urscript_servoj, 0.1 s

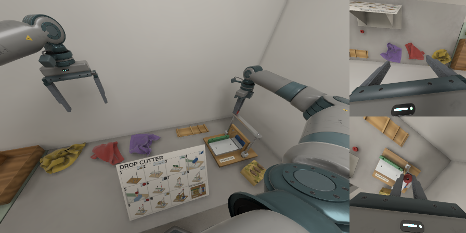R joints 62 81 -56 80 85 -95 166, 498 -706 1086, 0 0 -100, 21 -98 0, 29. L joints 106 20 -87 74 -77 102 -124, 682 99 1285, 0 0 -100, 0 100 0, 128. Torso joints 836. Base. Camera 132 -42 1571, 68 -35 -65, -46 -89 0
servoj([1.0747, 1.4188, -0.9845, 1.4035, 1.4857, -1.6524, 2.8902]) # right
rq_move(198) # right
servoj([1.8559, 0.3488, -1.5240, 1.2941, -1.3499, 1.7792, -2.1663]) # left
rq_move(0) # left
set_torso([0.836])
set_base([0.000, 0.000, 0.0000])

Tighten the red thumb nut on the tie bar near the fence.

servoj([1.0759, 1.4178, -0.9841, 1.4023, 1.4838, -1.6560, 2.8816]) # right
rq_move(218) # right
set_base([0.000, 0.000, -0.0001])
